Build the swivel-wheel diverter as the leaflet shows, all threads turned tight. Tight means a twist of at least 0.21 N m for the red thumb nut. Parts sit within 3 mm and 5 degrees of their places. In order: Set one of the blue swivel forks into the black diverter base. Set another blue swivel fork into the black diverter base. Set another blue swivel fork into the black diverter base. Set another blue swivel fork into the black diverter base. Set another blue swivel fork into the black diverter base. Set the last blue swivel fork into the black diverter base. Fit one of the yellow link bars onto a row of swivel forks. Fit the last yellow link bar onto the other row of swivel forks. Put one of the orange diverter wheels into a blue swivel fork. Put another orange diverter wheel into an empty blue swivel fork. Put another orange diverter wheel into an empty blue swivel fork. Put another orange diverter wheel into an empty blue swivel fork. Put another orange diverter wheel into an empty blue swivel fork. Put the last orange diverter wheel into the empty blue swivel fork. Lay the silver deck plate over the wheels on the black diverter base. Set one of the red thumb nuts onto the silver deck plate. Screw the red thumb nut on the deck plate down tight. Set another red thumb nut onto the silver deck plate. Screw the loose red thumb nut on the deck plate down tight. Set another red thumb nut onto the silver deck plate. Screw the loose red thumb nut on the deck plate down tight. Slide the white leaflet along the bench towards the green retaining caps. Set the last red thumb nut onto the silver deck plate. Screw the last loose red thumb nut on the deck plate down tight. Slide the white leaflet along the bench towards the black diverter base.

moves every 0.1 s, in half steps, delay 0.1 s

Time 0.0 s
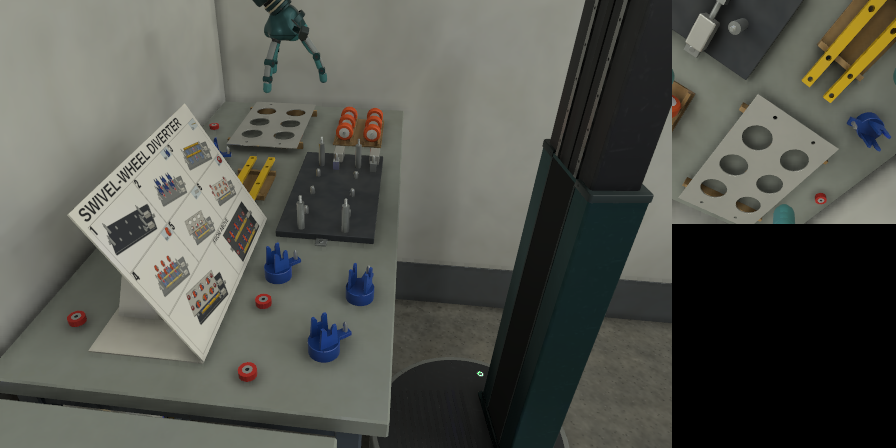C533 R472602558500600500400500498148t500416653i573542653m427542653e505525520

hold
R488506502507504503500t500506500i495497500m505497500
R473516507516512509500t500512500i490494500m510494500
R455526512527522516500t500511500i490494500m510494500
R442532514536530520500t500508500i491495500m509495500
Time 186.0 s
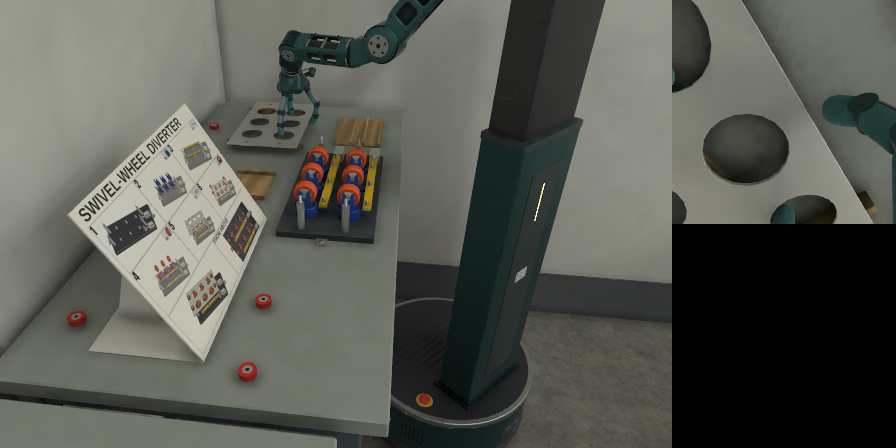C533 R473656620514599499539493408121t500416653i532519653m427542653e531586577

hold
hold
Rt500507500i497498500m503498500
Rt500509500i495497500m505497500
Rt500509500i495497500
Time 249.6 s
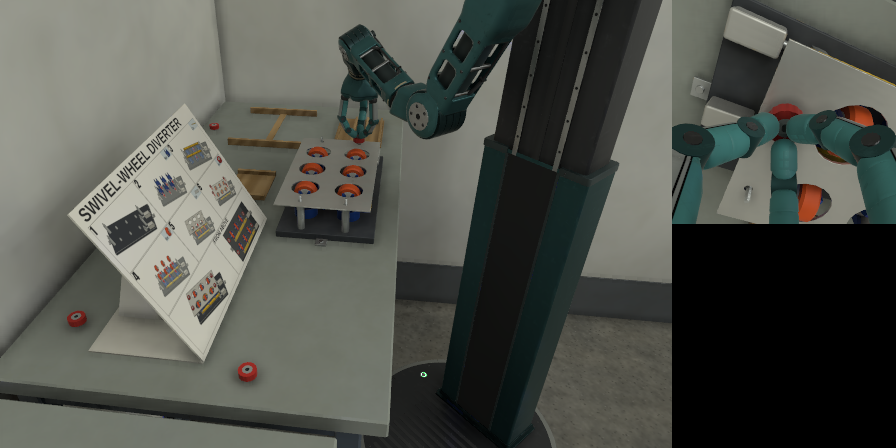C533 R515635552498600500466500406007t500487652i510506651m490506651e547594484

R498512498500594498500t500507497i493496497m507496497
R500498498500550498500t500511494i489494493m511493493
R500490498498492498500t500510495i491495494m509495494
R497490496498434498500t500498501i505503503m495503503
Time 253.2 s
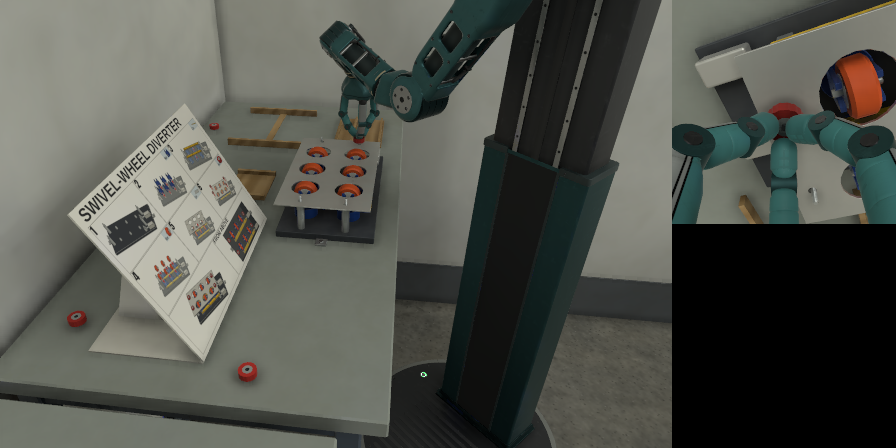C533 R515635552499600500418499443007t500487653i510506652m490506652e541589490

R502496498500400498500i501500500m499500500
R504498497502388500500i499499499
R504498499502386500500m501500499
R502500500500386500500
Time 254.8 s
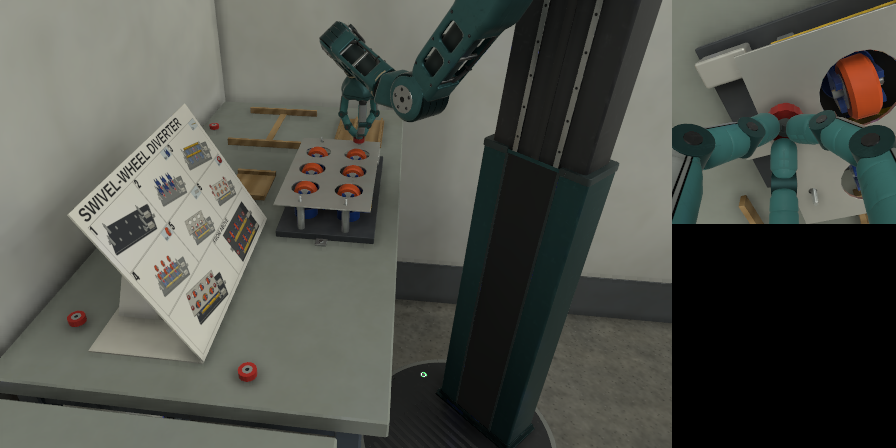C533 R515635552499600501417500444006t500487652i510506651m490506651e540589491

Rm496502503
R500512498i505503504
R500500498
R498494498498476498500m495503503
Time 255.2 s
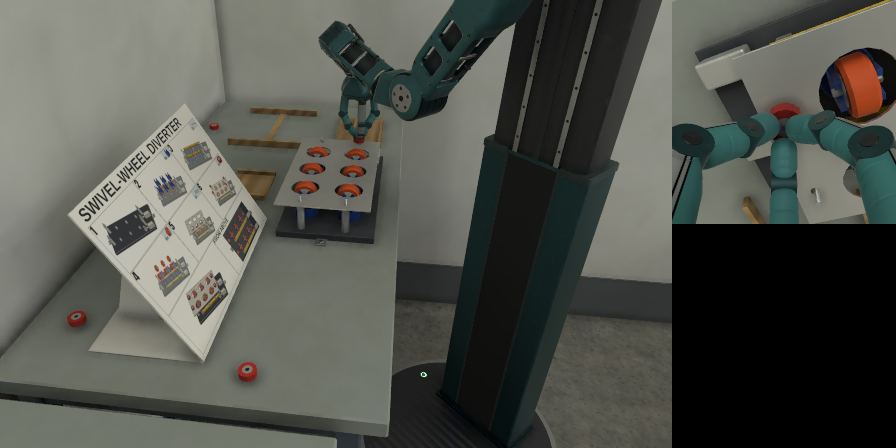C533 R516635552499600501417500444006t500487652i509505652m490506652e540589491

R498494498500432500500i506503503
R501496496500400500500m499500500
R505498495502390500500m502499499
R504500499502388500500i499500499
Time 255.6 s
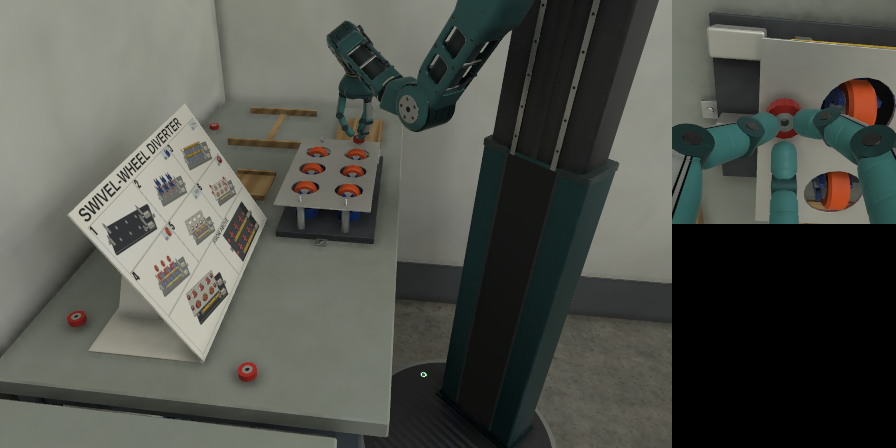C533 R515634552500600499456499410014t500487652i515508655m486508654e544592486

R502500502502388500500i497498498m502499499
R501508504502412500500
R500522502500454500500i498499499
R500526500500512500500
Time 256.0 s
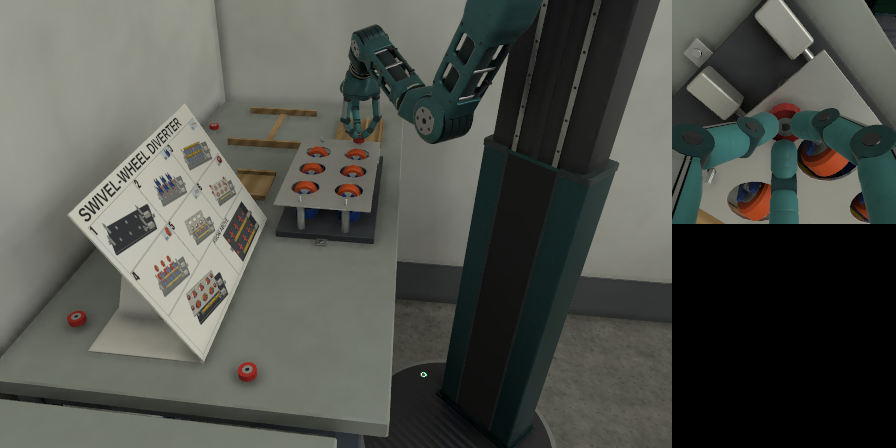C533 R515634552500600500523500403010t500487652i512507653m488507653e552596481

R502524498498568500500i499499500
R499524496496602501500
R498524498496614499500
R498524498498618498500m501500501
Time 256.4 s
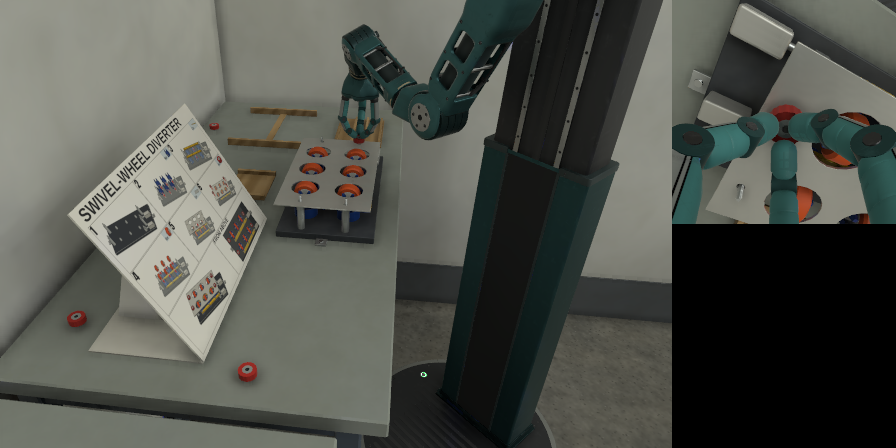C533 R516635552499600500475500403009t500487652i511506652m489507652e549595483

R498522498500618498500
R498514498499592496500i500500502
R500500498497548496500t500501500
R500492498497492496500i502501502
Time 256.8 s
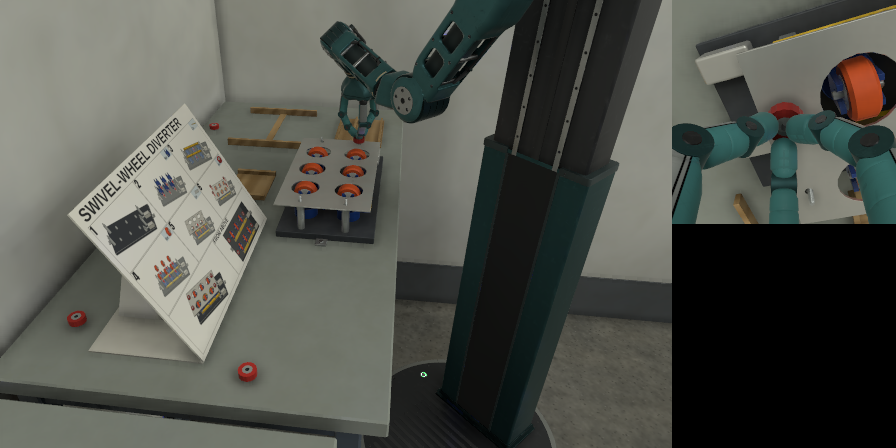C533 R515635552499600501418499442006t500486653i509505651m491505652e541590490

R500494498500436498500m498501502
R501496496500400500500m499501500
R503496495502388500500
R504498499502388500500i500500499
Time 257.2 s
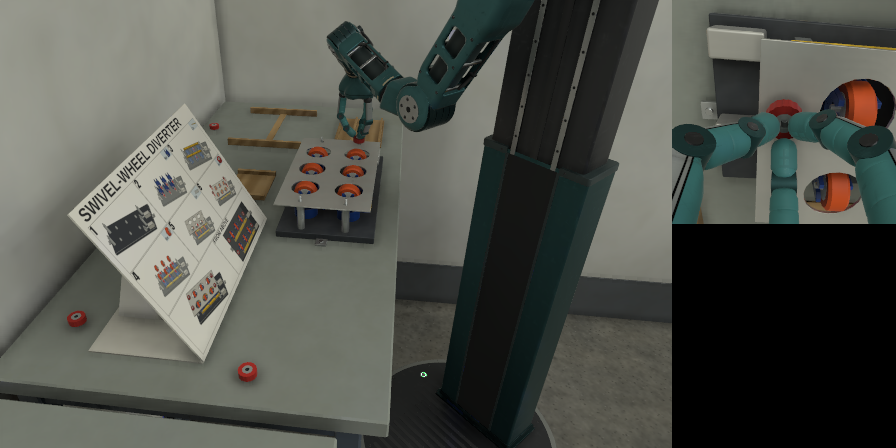C533 R515634552500600499456499410009t500487652i511506653m489506653e544593486

R502500502500388500500
R501510504500412500500
R500524502502454502500
R500526500500512502500
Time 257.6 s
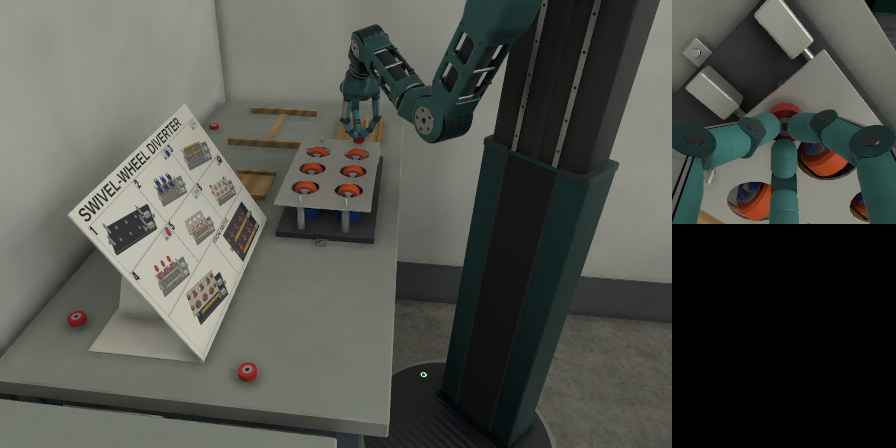C533 R515635552500600500523500403008t500487652i511506652m489506652e552596481

R502522498498568500500
R502522498496602499500i501501502
R500522500497616496500
R500522498497618496500m498501502
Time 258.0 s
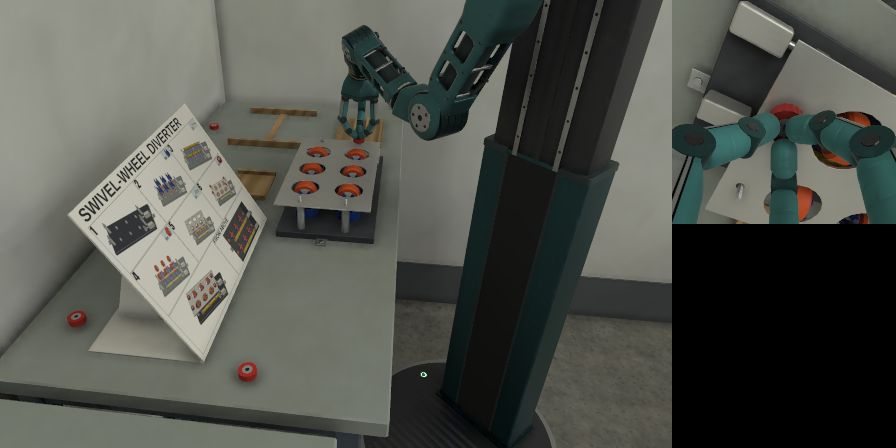C533 R515635552498600500475500403006t500488652i509505651m490506651e549595483

R500522498498616498500i503502503
R500514498498592498500t500499500m498501503
R498500498497550496500i504502503m497502503
R498492498499492496500i504503503
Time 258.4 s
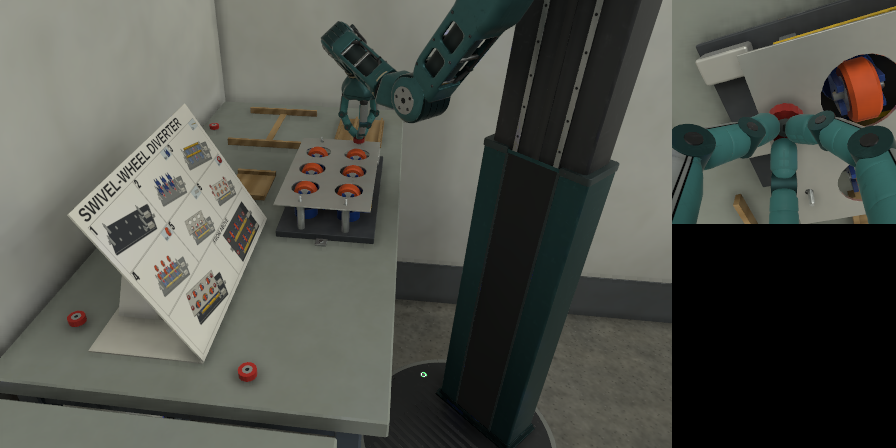C533 R516635552499600500418499442006t500487652i509505651m490506652e541590490

R498494498500436498500
R501496496500400500500i501500500
R505498495500388500500t500501500i499500499m501500499
R506498499502388500500
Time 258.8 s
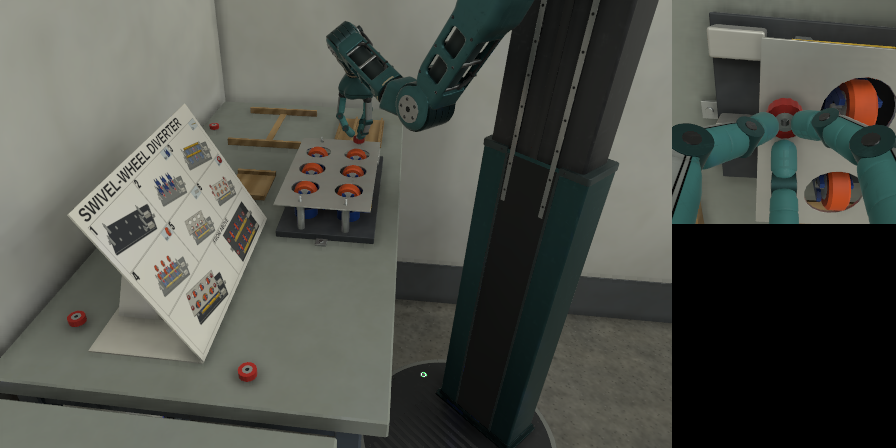C533 R515634552500600499456499410011t500487652i513507654m487507654e544592486

R502500502502388500500i499499499
R499508504502410500500
R498522502500454502500
R500526498500512502500
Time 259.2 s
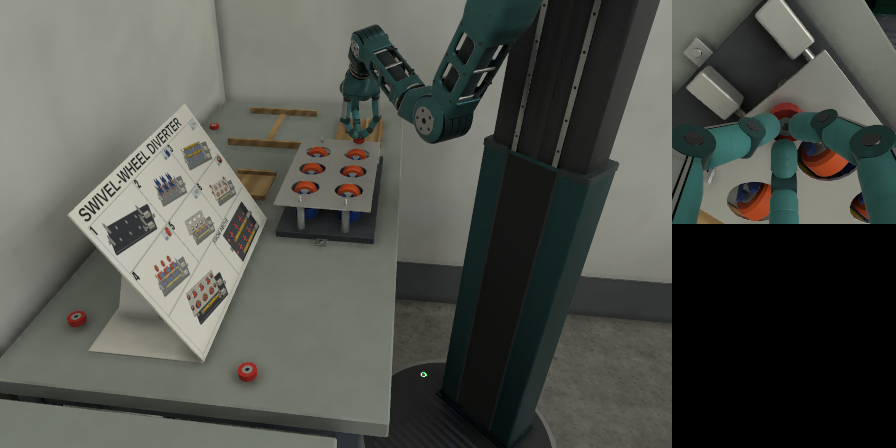C533 R515635553500600500524500403008t500488652i511506652m489506652e552596481

R503524495498568500500
R502524498496604499500
R500522500495616497500i502501502
R500522498497618496500
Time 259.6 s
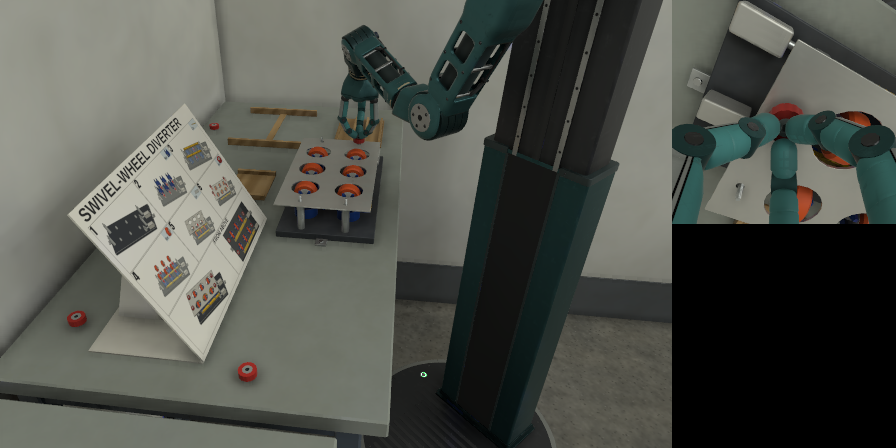C533 R515635552498600500475500403006t500488652i509505651m490506651e549595483

R500522498498616498500i503502503
R500514498500592498500t500499500m497501502
R500498498499548496500m497502503
R498492498497492496500i505503504
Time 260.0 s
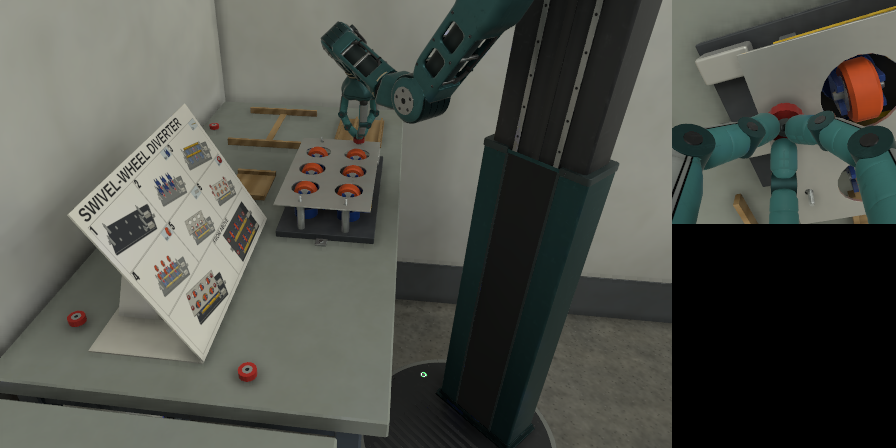C533 R516635552499600501419499442006t500487652i509505651m490506651e541590490

R498494498498436498500
R502496498500400500500i501501500m500500499
R506498497502388500500t500501500m501499499
R504498499502388500500i499500499
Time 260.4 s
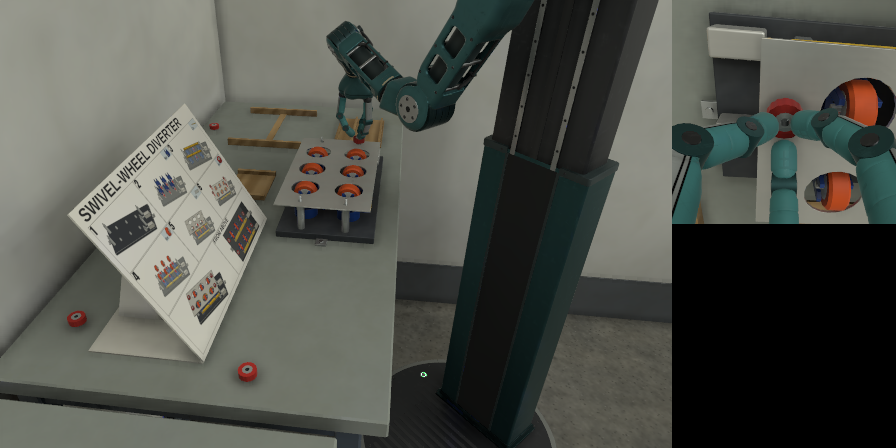C533 R515634552500600499456499410011t500487652i513507654m488507653e544592486

R502500500500388500500i499499499
R500508502502412500500
R500524502502454502500
R500526500500512502500
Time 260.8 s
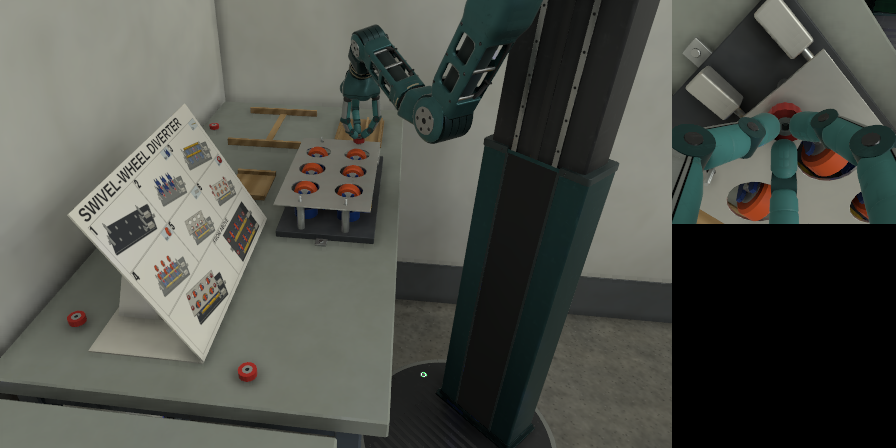C533 R515635552500600500523500403009t500488652i511507652m489506652e552596481

R502524498498568500500
R500524498496602499500
R500522498495614497500
R500522498497618496500
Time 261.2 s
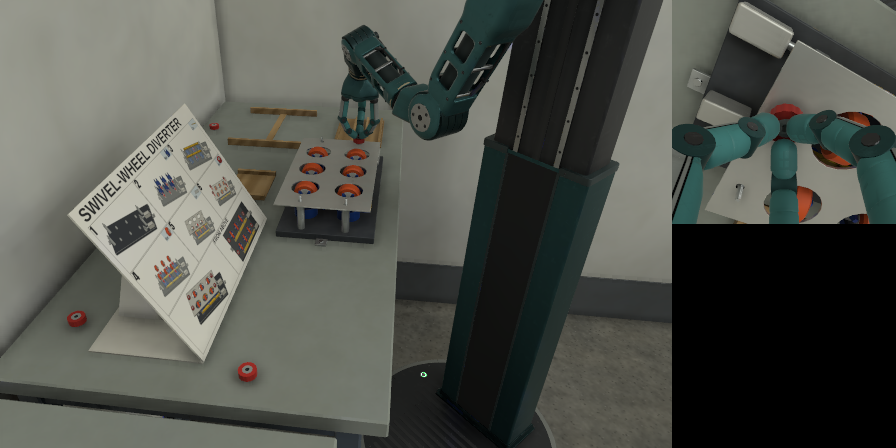C533 R515635552499600500475500403007t500487652i510506651m490506651e549595483

R500522498500618498500i502501502
R500514498500594498500
R498500498497548496500i503501503m498501502
R498492498497490496500m498501502
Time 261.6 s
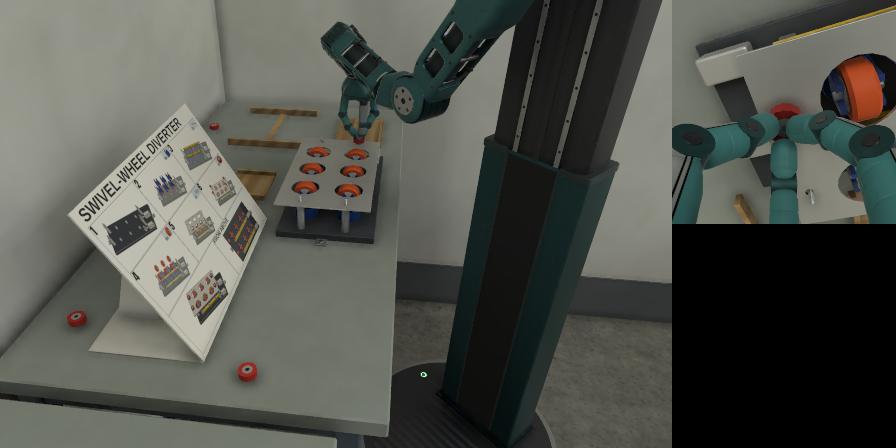C533 R516635552499600501418499442007t500487652i509505651m490506652e541590490

R498494498500436498500m498501502
R502496498500402500500m499500500
R506496497502388500500i500500499m501500499
R504498497502386500500
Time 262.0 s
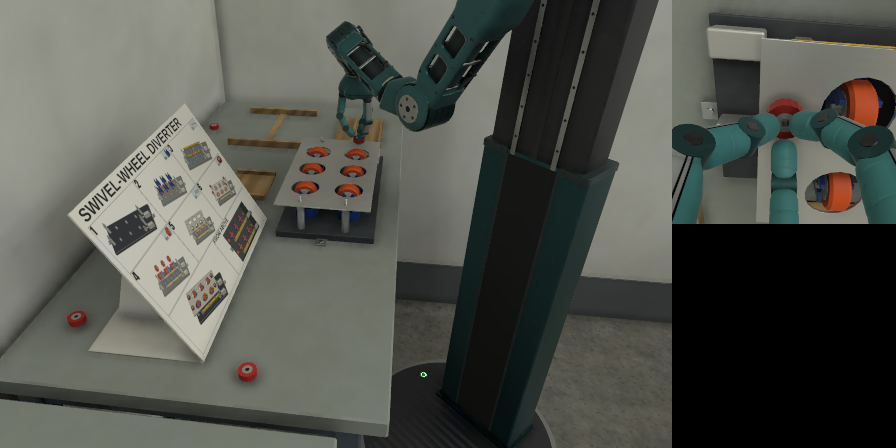C533 R515634552500600499455499410010t500487652i512507654m488507653e544592486

R502500500500386500500
R501508504500412500500
R501524504502456502500
R500526500500512502500
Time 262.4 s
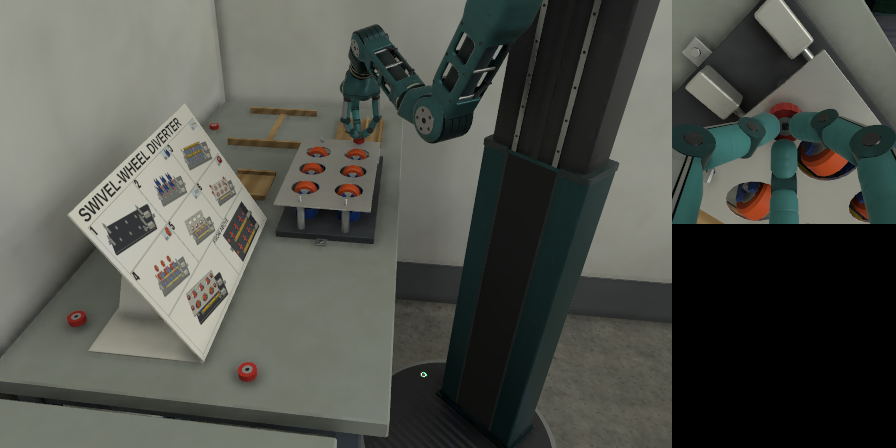C533 R515635552500600500524500403009t500487652i511507652m489506652e552596481

R501524496498568500500i500500501
R499524496496602499500
R498522498498614498500m499501502
R498522498498618498500
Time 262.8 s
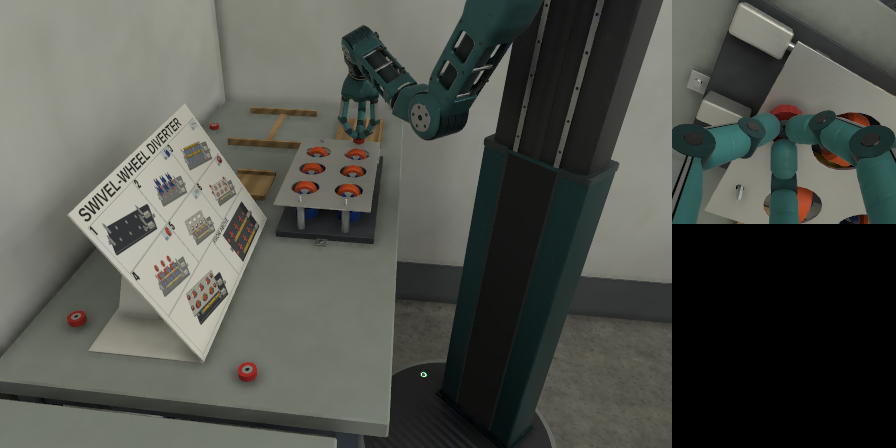C533 R516635552499600500475500403006t500488652i509505651m490506651e549595483

R498522498498618498500i503502503
R498520498497592496500t500499500
R498520498499548496500m497502503
Ri504502503
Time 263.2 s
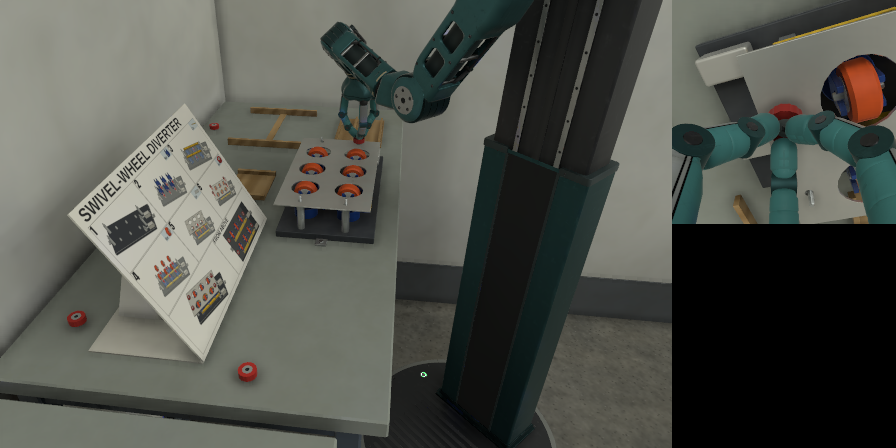C533 R516635552499600501418499442006t500487652i509505651m491505651e541590490

R500520498498504498500t500500501i505503504
Rm495503503
Rm495503504
R498514498i506504504
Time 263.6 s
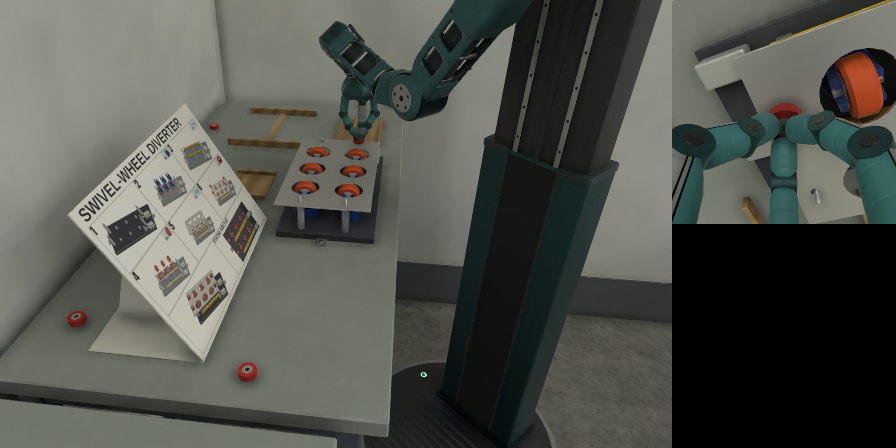C533 R516635552499600501417499444005t500487653i509505651m491505651e540589491

R498500498m494503504
R498494498500478498500i507504504
R500496498500434500500t500500499m494504503
R501498496500402500500m498501500
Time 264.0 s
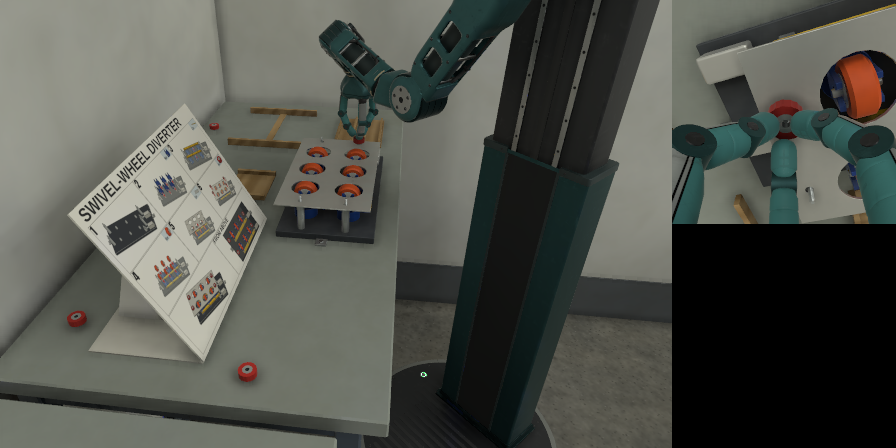C533 R515634553499600500425499434012t500487653i513508654m487508655e541589490

R503500495502390500500m502499498
R504500499502388500500i501501500m503498497
R502500502502388500500i497499498
R501508504502414500500i496498497
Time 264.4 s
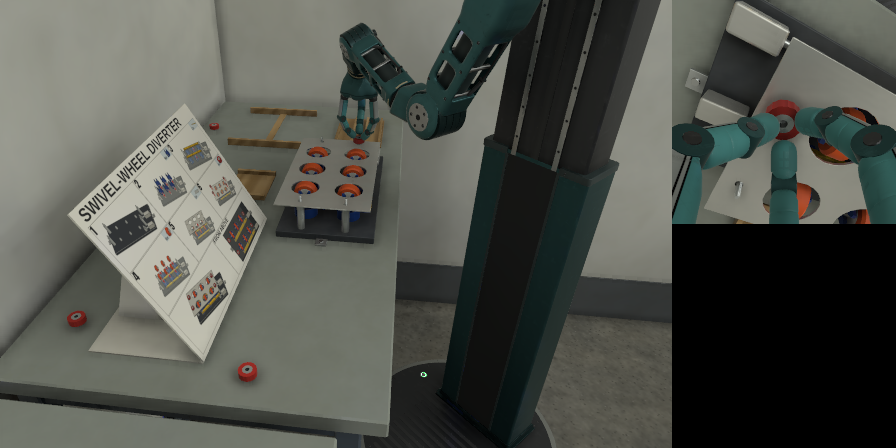C533 R515634552500600499494499400012t500487652i515509655m488507653e548595483

R500522502500456500500
R500526498500512500500i498499499
R501524496498566500500
R499524496496600501500m500500501
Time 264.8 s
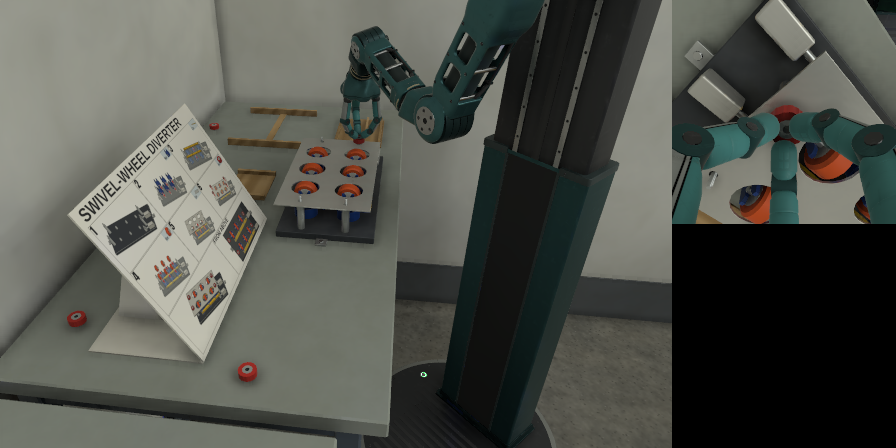C533 R515635552499600501512501401009t500487652i511506651m489506651e552596481

R498522498498614498500
R498522498498616498500i501501502m500500502
R498522498498616498500t500500501i502501503
R498514500497592496500m498501503
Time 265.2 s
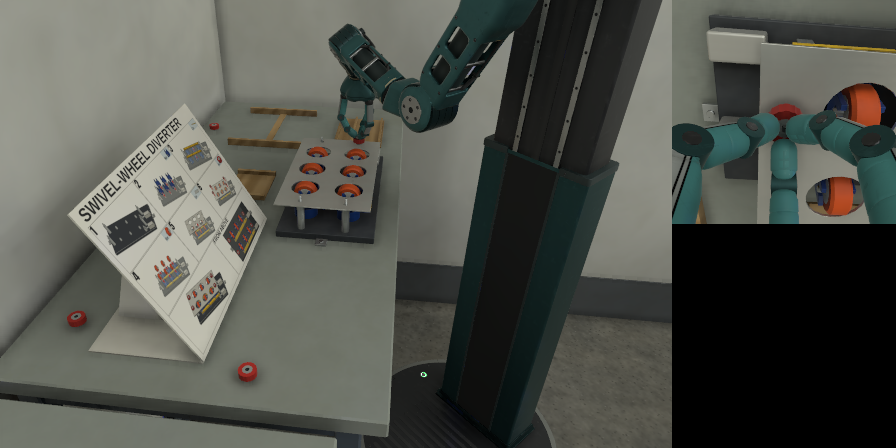C533 R515635552498600500438499422006t500487652i509505651m490506651e545593486

R500500500499548496500i503502503
R498494498500490498500i504502503
R498494498500436498500
R501496496500402498500m498501501
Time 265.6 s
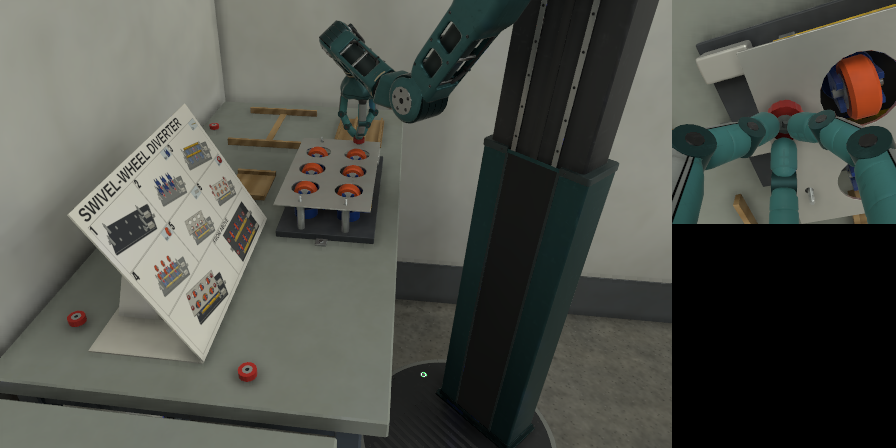C533 R515635553499600500425499434009t500487653i511506653m489506653e541590490

R506498497500390500500i502501501m500500499
R504498499500390500500i500500499
R502500502502390500500i499499499
R500510502502412502500i499499499
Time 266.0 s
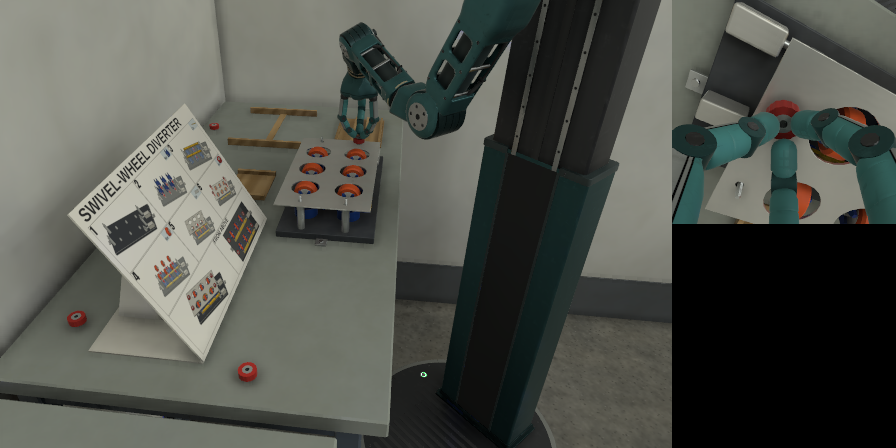C533 R515634552500600499494499400010t500487653i512507654m489506653e548595483

R500524502500456502500
R500524500500512500500
R500524498498566498500
R498524498498600498500
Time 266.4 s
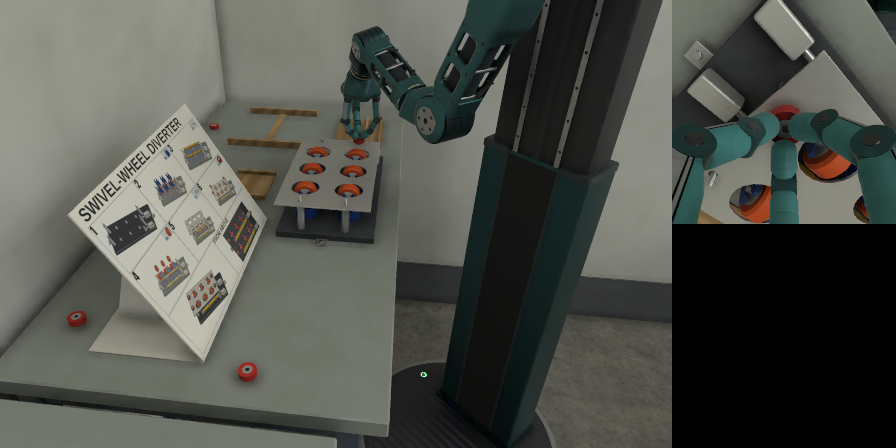C533 R516635552499600501512501401009t500487653i511506652m489507652e552596481

R498524498498614498500
R498524498498616498500
R498524498498616498500t500500499
R498514500500592498500m500500502
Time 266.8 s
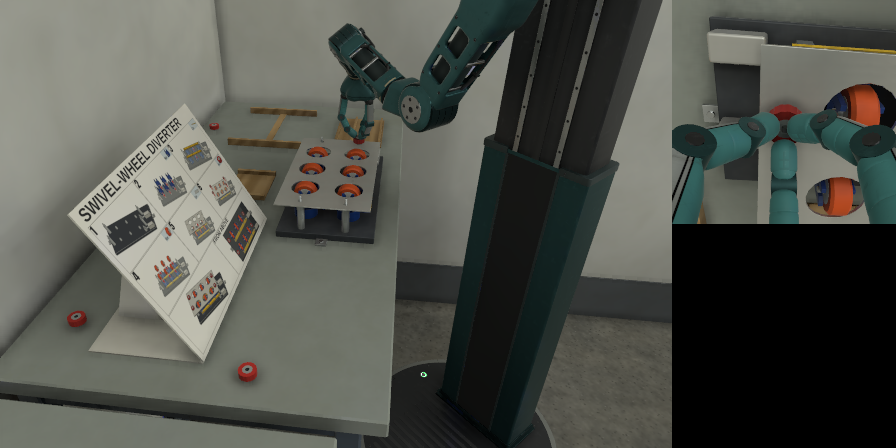C533 R516635552499600500438499422008t500487653i510506651m489506651e544593486

R498500500500548498500
R498494500500490498500i502501502m499501502
R498494498500436498500i502501502
R501496496500402498500i501500500
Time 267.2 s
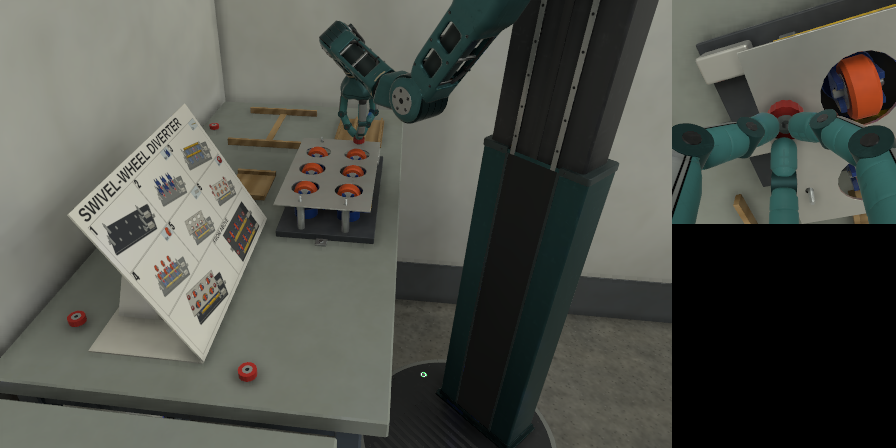C533 R515635553499600500425499434008t500487652i511507653m489506653e541590490

R503496495500390500500t500500501
R504498499500388500500i499500499m500500499
R502500502502390500500
R501510504502414500500
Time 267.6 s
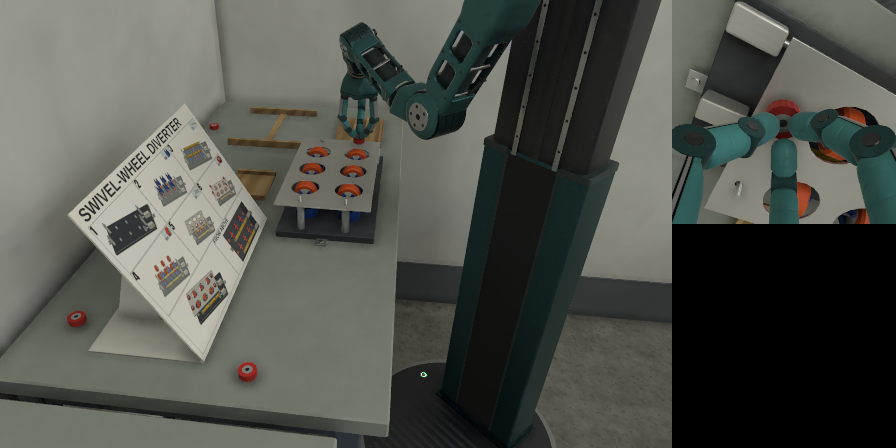C533 R515634552500600499494499400009t500487653i511507653m489506653e548595483

R500524502500456502500
R500526500500512502500
R501524496498566500500
R499524496496600499500
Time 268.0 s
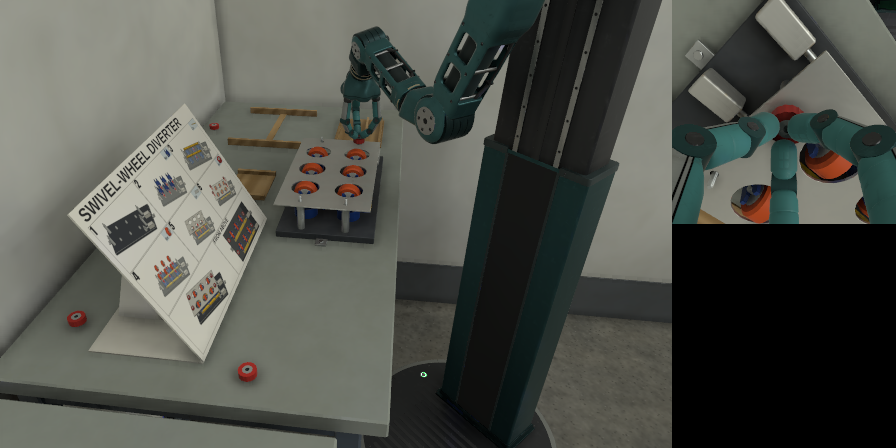C533 R515635552499600501512501401008t500487653i510506651m489506651e552596481

R500522498495614497500i502501502
R498522498497616496500m499501502
R498522498498614498500t500500499
R498514498500590498500i503502503m498501503
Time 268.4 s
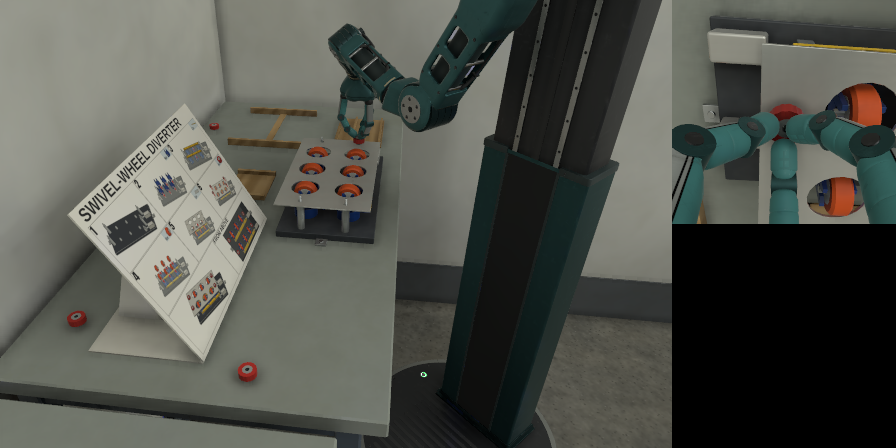C533 R516635552499600500438500422006t500487653i509505651m490506651e544592486

R498500498499548496500
R498494498497492496500i504502503m497502503
R500494498498436498500i504502503
R501496496500402500500t500500501i503502502m497502502
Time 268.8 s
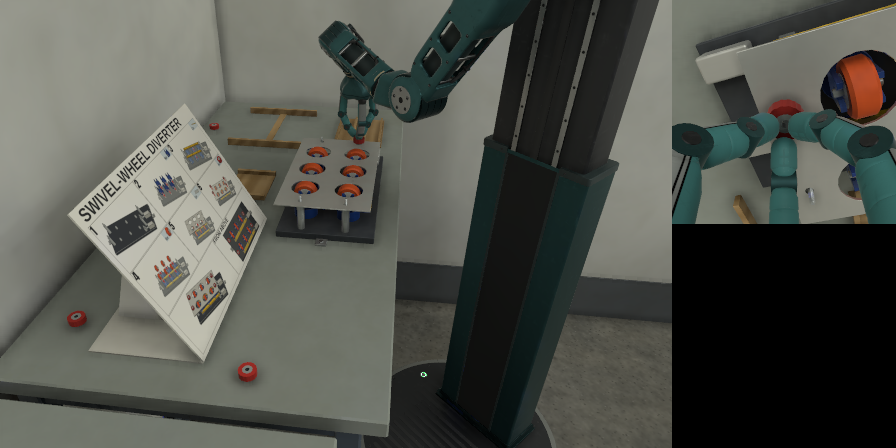C533 R515635553500600499425499434009t500487652i511507653m489506653e541589490

R505498495502390500500i501501501m499500500
R504498497502390500500i500500499m501500498
R502500502500390500500i499499498
R501508504500412500500
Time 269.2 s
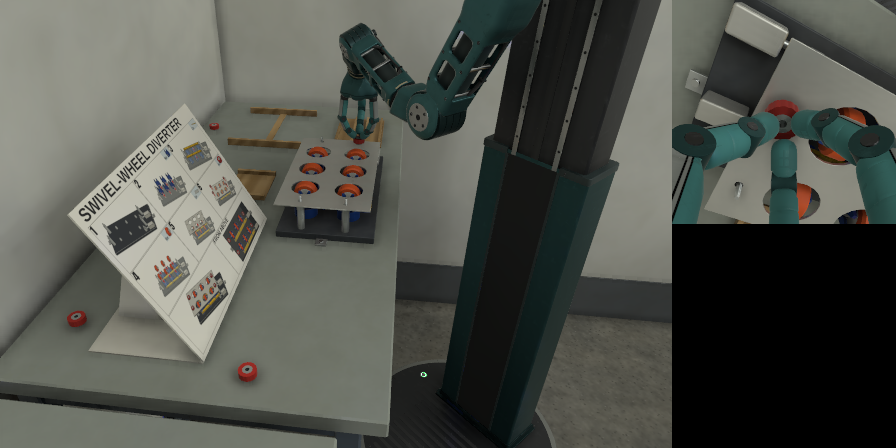C533 R515634552500600500494500400010t500487653i512507654m489507653e548595483

R500524502502456502500i499499499
R500526500500512502500
R501524496498566500500
R499524496496600499500m500500501
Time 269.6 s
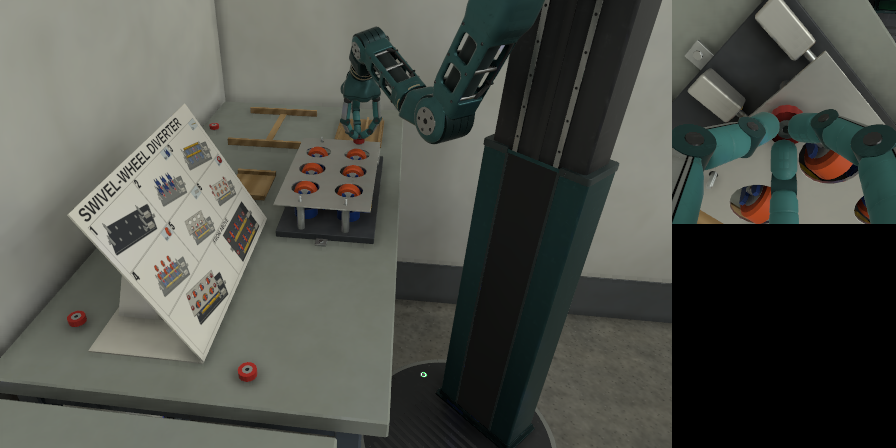C533 R516635552499600501512501401008t500487653i510506651m489506651e552596481

R498522498498614498500i502501502
R498522498498616498500m499501502
R498522498498614498500i502501503
R498514498497590496500m498501503
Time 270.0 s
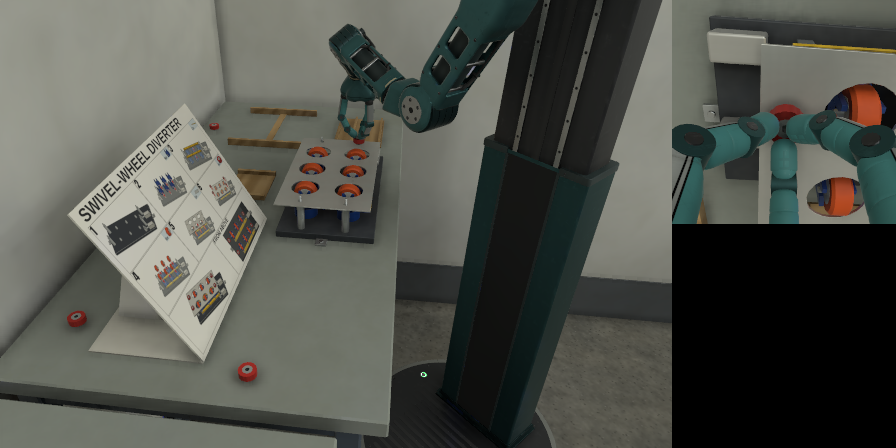C533 R516635552498600501438499422007t500487653i509505651m490506651e545593486

R498500498497548496500t500501499i503502503
R498494498498492498500i504502503
R498494498500436498500m497502502
R502496498502402500500i503502501
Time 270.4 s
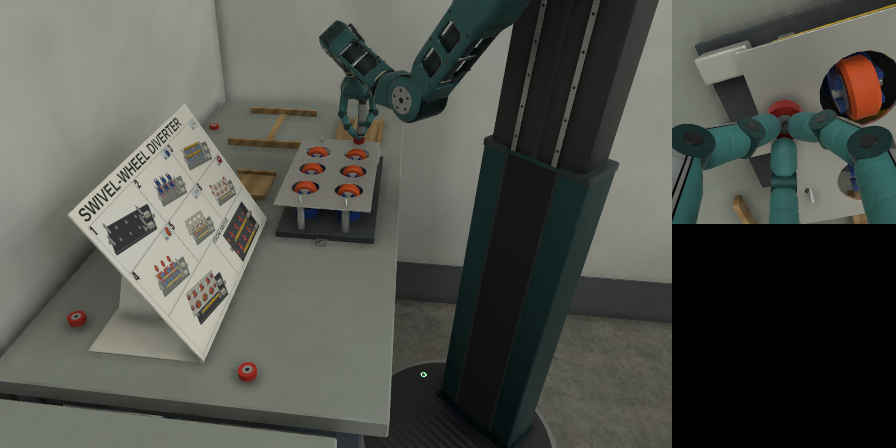C533 R515635553499600499425499434008t500488652i511506653m489506653e541590490

R503498495502390500500t500499501m500500499
R504498497500390500500i500500499
R502500502500388500500i498499499
R501510504502412500500i498499499
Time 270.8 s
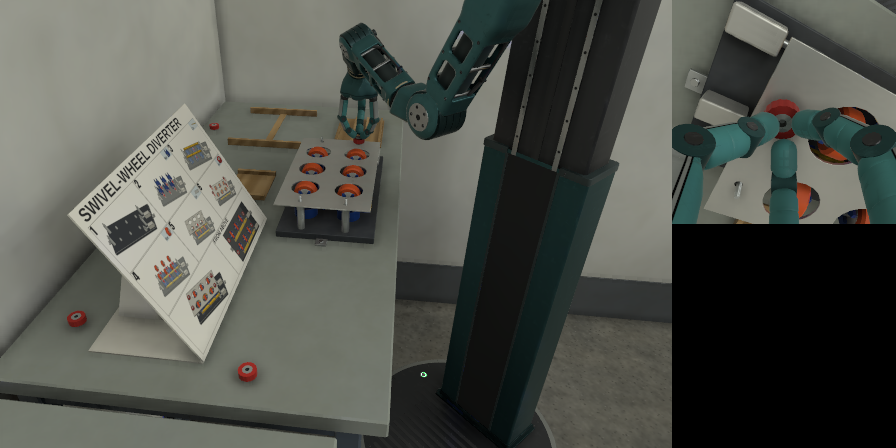C533 R515634552500600499494499400010t500487653i513507654m489507653e548595483

R500524502502456500500
R500524498500512502500
R502526498498568500500
R500524498496602499500
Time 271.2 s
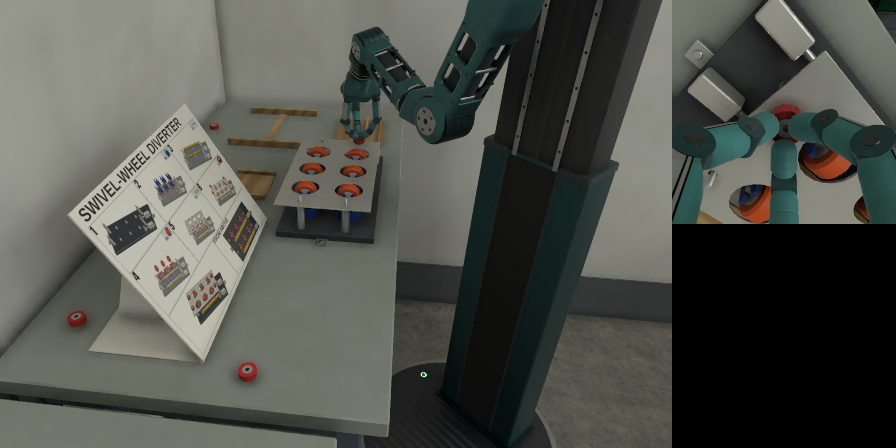C533 R515635552499600501512501401009t500487653i511506652m489506652e552596481

R498524498498614498500
R498524498498614498500
R498524498498614498500
R498522500498592498500i502501502
